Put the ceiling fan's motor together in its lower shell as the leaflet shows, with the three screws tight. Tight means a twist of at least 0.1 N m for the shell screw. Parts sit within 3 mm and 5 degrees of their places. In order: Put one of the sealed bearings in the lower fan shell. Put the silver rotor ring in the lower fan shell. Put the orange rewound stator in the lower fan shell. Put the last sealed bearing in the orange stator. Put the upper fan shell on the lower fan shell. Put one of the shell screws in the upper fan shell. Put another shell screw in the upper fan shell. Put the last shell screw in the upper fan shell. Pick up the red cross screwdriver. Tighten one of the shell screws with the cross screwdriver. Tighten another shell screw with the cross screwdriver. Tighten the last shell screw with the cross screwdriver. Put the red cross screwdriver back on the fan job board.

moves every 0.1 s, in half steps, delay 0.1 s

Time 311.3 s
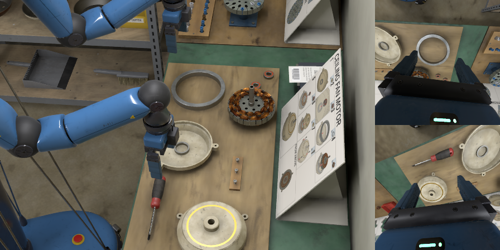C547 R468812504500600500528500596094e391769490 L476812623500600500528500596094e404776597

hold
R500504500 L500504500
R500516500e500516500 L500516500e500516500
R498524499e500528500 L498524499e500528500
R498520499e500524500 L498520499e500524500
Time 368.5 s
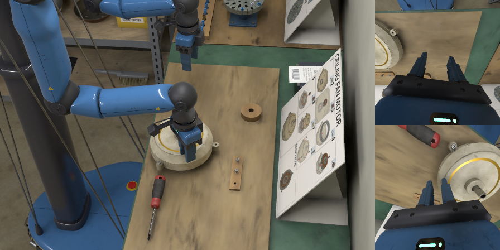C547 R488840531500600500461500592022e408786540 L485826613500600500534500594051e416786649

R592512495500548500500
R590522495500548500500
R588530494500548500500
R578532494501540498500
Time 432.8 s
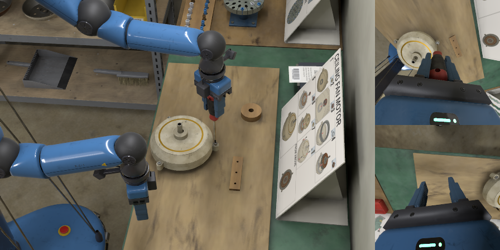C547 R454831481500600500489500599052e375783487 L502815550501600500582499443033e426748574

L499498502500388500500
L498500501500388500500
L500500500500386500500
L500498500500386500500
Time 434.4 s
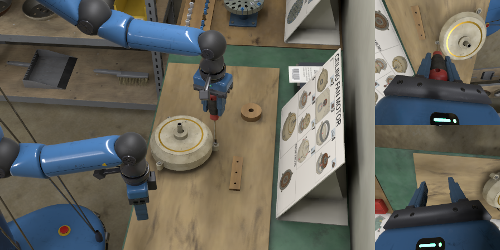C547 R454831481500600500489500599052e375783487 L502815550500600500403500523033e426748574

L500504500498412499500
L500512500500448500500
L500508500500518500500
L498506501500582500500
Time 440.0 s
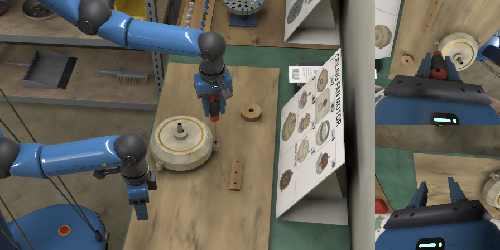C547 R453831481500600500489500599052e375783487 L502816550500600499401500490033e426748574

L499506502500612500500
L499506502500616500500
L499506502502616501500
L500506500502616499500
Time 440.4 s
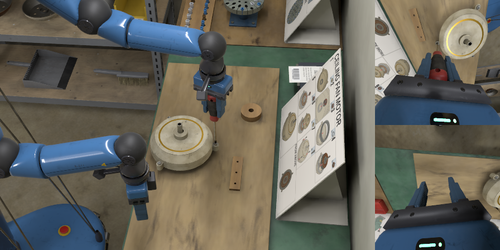C547 R453831481500600500489500599052e375783487 L502816550500600500427500568033e427747574

L499506502501616498500
L499506502500618500500
L500506500502618501500
L500506500502616499500
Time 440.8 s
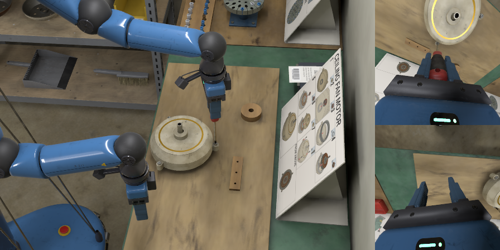C547 R453831481500600500489500599052e375783487 L502816550500600500507500600033e427747574

L500506500501616498500
L499506502500618500500
L500506500500618500500
L500506500501616498500
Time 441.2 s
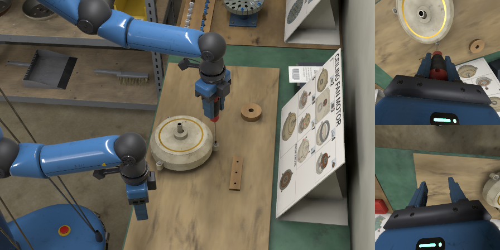C547 R453831481500600500489500599052e375783487 L502817550500600500581500558033e427747574

L500506500501616498500
L500506500501618498500
L500506500501616498500
L500506500500616500500
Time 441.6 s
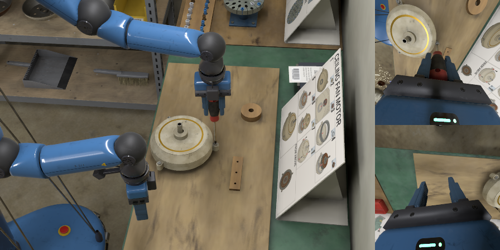C547 R453831481500600500489500599052e375783487 L502817550501600500597499475033e426748574

L500506500500618500500
L498506499501618498500
L498506499501618498500
L500506500500608500500
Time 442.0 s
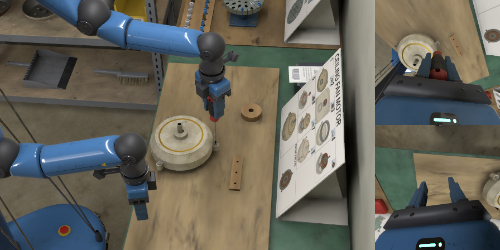C547 R453831481500600500489500599052e375783487 L502817550501600500542499409033e426749574

L500506500500568500500
hold
L498506499500506500500
hold
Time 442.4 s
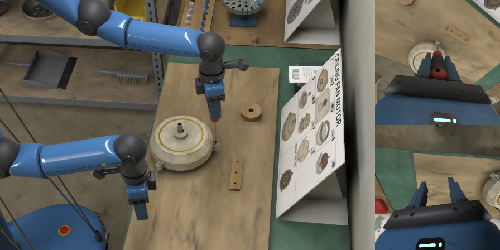C547 R453831481500600500489500599052e375783487 L502817550501600500514500401033e426748574

L500504500500506500500
L500500500500524500500
L500494500500532500500
L500492500500480500500
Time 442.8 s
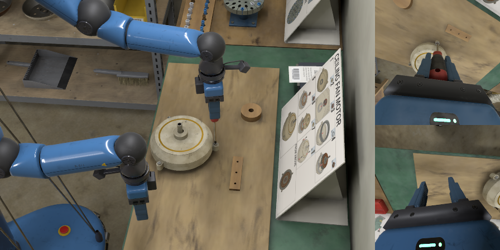C547 R454831481500600500489500599052e375783487 L502816550501600500500500400033e426749574

L498494499500418500500
L498498499500392500500
L498498499500388500500
L500498500498386499500
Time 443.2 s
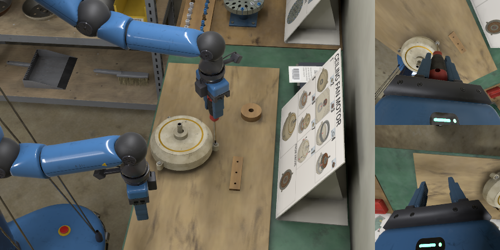C547 R454831481500600500489500599052e375783487 L502816550501600500568499426033e426749574

L500498500498386499500
L499500502499386502500
L499500502499386502500
L500498500500386500500
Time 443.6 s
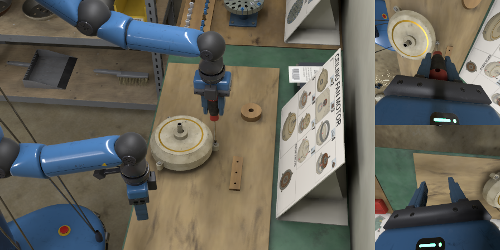C547 R454831481500600500489500599052e375783487 L502816550501600501600499505033e426748574

L498498499500386500500
L498498499500386500500
L500498500498386499500
L500498500498386499500
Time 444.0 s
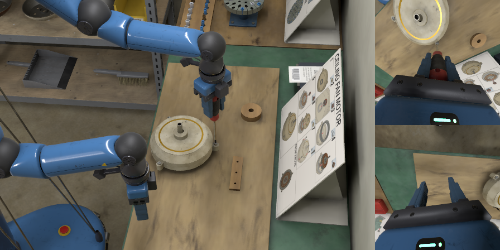C547 R454831481500600500489500599052e375783487 L502816550501600501560499580033e426748574

L500500500499386502500
L498500499499386502500
L498498499500386500500
L498498499498386499500
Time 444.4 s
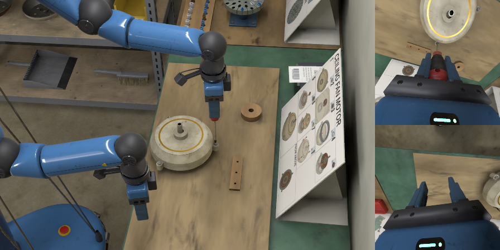C547 R454831481500600500489500599052e375783487 L502816550500600501476499597033e427748574

L500498500498386499500
L499500502500386500500
L500500500500386500500
L500500500500386500500
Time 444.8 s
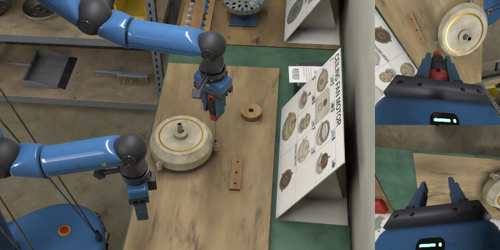C547 R454831481500600500489500599052e375783487 L502816550500600500410500544033e426748574

L500500500498390499500
L500504500498412499500
L498510499500448500500
L500506500500518500500
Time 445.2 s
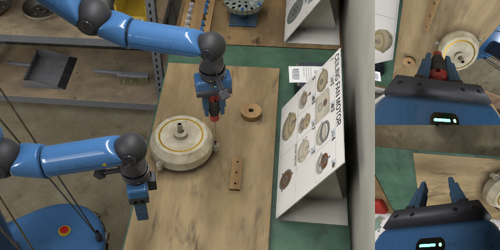C547 R454831481500600500489500599052e375783487 L502817550500600499402500481033e426748574

L498506499500582500500
L500506500500610500500
L499506502502616501500
L499506502500616500500
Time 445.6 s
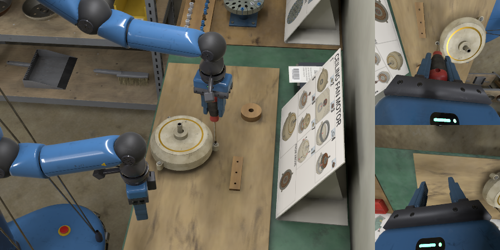C547 R453831481500600500489500599052e375783487 L502817550500600500414500551033e427747574

L498506501500616500500
L498506499501616498500
L498506499502618499500
L500506500502618501500
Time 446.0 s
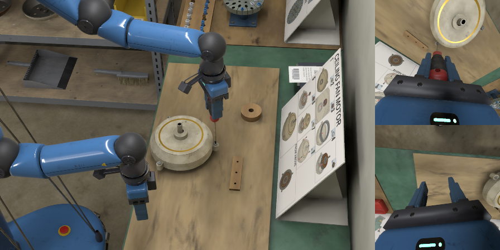C547 R453831481500600500489500599052e375783487 L502817550500600500485500599033e427747574

L499506502500616500500
L499506502500616500500
L500506500500618500500
L500506500501618498500
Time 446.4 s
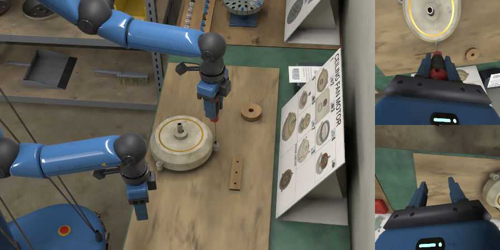C547 R453831481500600500489500599052e375783487 L502817550500600500566500575033e427747574

L498506499501616498500
L500506500501616498500
L500506500502618499500
L500506500500618500500
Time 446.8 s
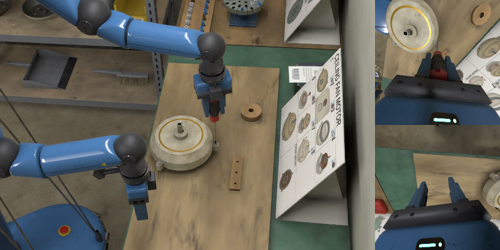C547 R453831481500600500489500599052e375783487 L502817550501600501600499497033e426748574

L500506500500616500500
L498506499501616498500
L498506499501618498500
L500506500500618500500
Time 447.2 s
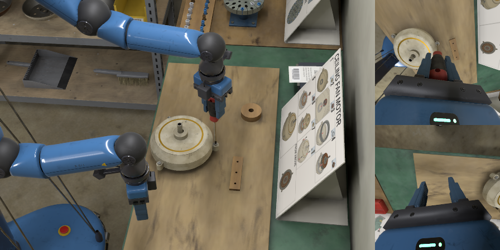C547 R453831481500600500489500599052e375783487 L502817550501600500561499421033e426749574

L500506500500608500500
L498506499500568500500
hold
hold
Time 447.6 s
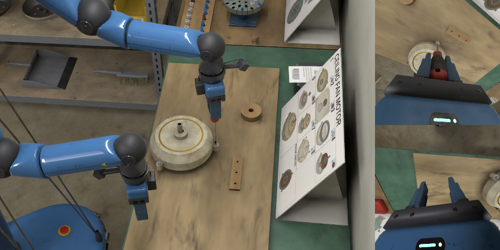C547 R453831481500600500489500599052e375783487 L502817550501600500514500401033e426748574

hold
L498500499500524500500
L500494500500536500500
L500492500500482500500
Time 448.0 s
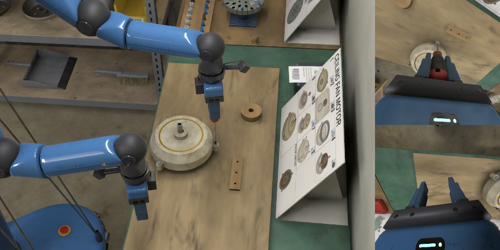C547 R454831481500600500489500599052e375783487 L502817550501600500501500400033e426749574

L500494500500418500500
L498498499500392500500
L498498499498388499500
L498498499498386499500
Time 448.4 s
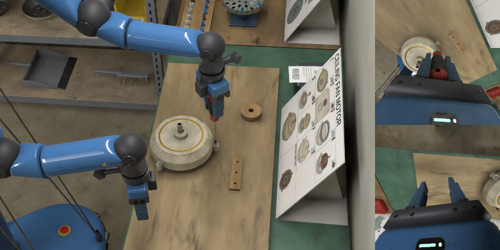C547 R454831481500600500489500599052e375783487 L502816550502600500567499426033e425749574

L499498502499386502500
L500500500499386502500
L500500500500386500500
L500498500500386500500
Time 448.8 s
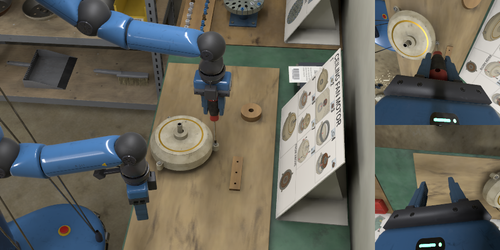C547 R454831481500600500489500599052e375783487 L502816550501600501600499505033e426748574

L500498500500386500500
L498498499498386499500
L498498499498386499500
L499500502499386502500
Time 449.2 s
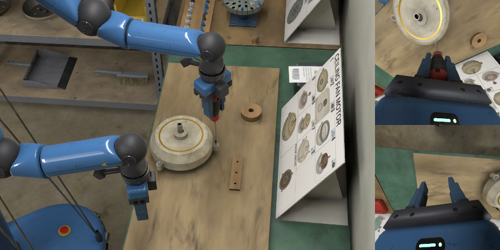C547 R454831481500600500489500599052e375783487 L502816550501600501560499580033e426748574

L500498500499386502500
L500498500500386500500
L498500499498386499500
L498500499498386499500
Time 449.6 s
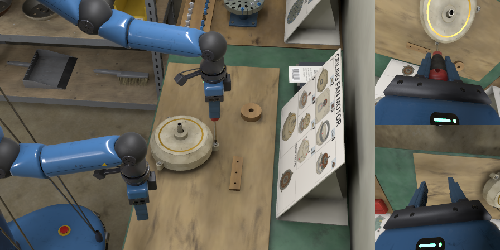C547 R454831481500600500489500599052e375783487 L502816550500600500477500597033e426748574

L498500501500386500500
L500498500500386500500
L500498500498386499500
L500498500498386499500
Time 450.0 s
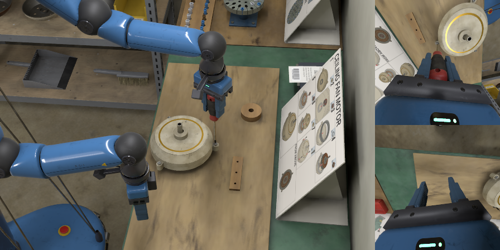C547 R454831481500600500489500599052e375783487 L502816550500600500410500544033e426748574

L500500500499390502500
L500506500499412502500
L500510500500448500500
L498508501500518500500
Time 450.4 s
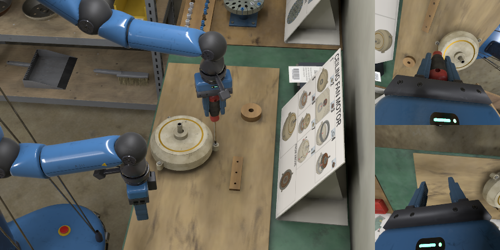C547 R454831481500600500489500599052e375783487 L502817550500600499402500481033e427747574

L498508501500582500500
L498506499500608500500
L500506500502616501500
L500506500502616501500
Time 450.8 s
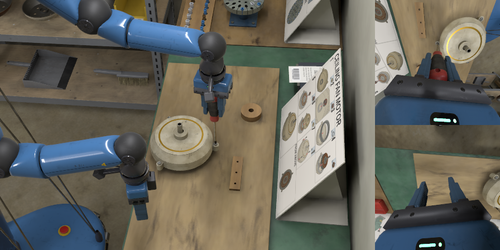C547 R453831481500600500489500599052e375783487 L502817550500600500414500551033e427747574

L498506501500616500500
L498506501500616500500
L499506502500616500500
L500506500500616500500
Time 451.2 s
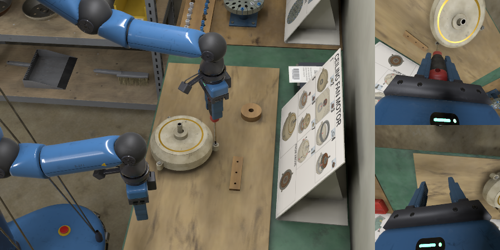C547 R453831481500600500489500599052e375783487 L502817550500600500484500599033e427747574

L500506500501618498500
L498506499502618499500
L500506500502616499500
L500506500500616500500
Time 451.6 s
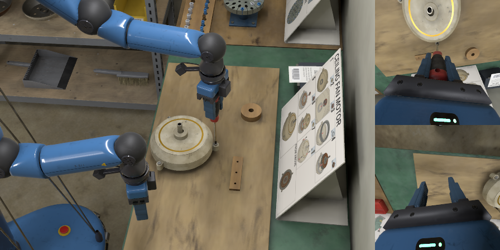C547 R453831481500600500489500599052e375783487 L502817550501600501566499575033e427747574

L499506502500616500500
L500506500500616500500
L500506500501616498500
L498506499501616498500
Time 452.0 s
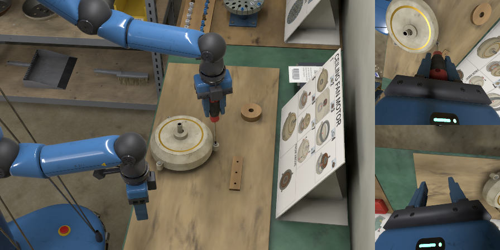C547 R453831481500600500489500599052e375783487 L502817550501600500600499497033e426748574

L500506500501616498500
L500506500502616501500
L500506500500618500500
L500506500500618500500
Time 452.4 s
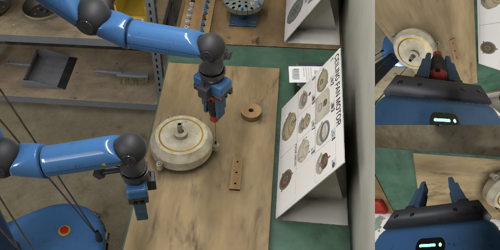C547 R453831481500600500489500599052e375783487 L502817550501600500561499421033e426748574

L498506499501608498500
L498506499501566498500
L500506500500524500500
L500506500
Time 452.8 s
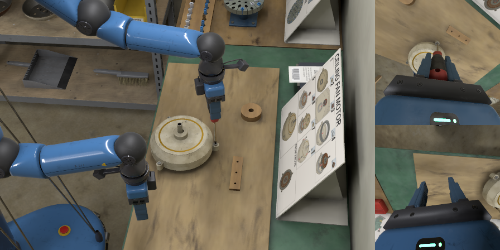C547 R453831481500600500489500599052e375783487 L502817550501600500514500401033e426748574

hold
L500504500500504500500
L498500499500524500500
L498494499500532500500
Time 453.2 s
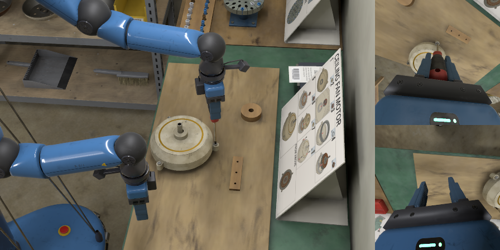C547 R454831481500600500489500599052e375783487 L502817550501600500506500400033e426749574

L498492499500480500500
L500494500499418502500
L500498500500392500500
L500496500500386500500
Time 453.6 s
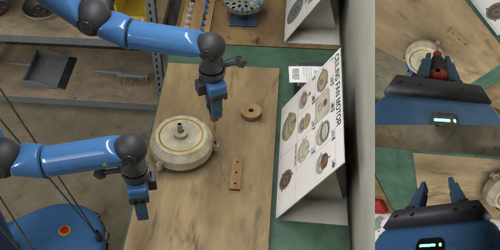C547 R454831481500600500489500599052e375783487 L502816550501600500550500413033e426748574

L498498499498386499500
L500498500500386500500
L499500502500386500500
L500498500500386500500
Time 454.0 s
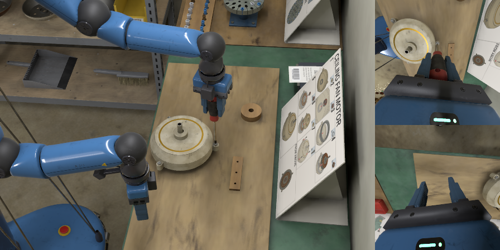C547 R454831481500600500489500599052e375783487 L502816550501600501599499483033e426749574

L498500499499386502500
L500498500500386500500
L499498502500386500500
L498500501498386499500
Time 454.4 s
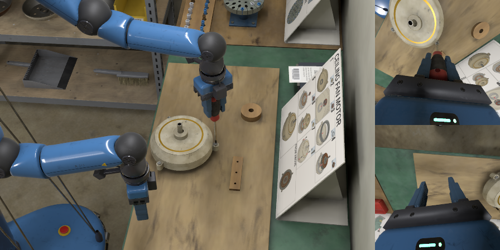C547 R454831481500600500489500599052e375783487 L502816550500600501576499565033e426748574

L498500499498386499500
L498500499499390502500
L500504500500412500500
L500510500500440500500
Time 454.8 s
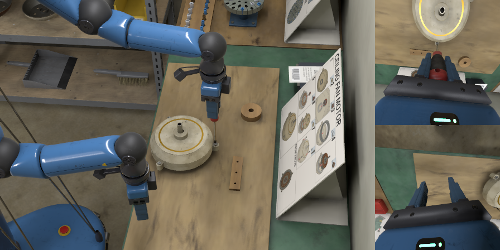C547 R454831481500600500489500599052e375783487 L502817550500600501507499600033e427747574

L500508500500470500500
L499506502500492500500
hold
L499506502500500500500
